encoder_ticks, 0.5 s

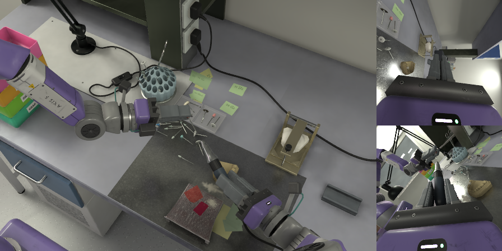R joints 39 52 5 100 63 76 57, 458 -174 134, 29 96 -3, 78 -25 -57, 29. L joints 10 46 11 121 133 50 64, 542 -12 185, 68 -71 -19, -7 -32 95, 6. Torso joints 225. Camera 55 -315 950, 49 30 -82, 50 -86 -1
2491,2645,2105,3190,2762,2917,2695,29,2156,2575,2172,3420,3559,2619,2778,6,225

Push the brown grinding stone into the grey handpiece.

2492,2645,2105,3190,2762,2918,2694,1,2142,2586,2172,3430,3589,2632,2753,0,225
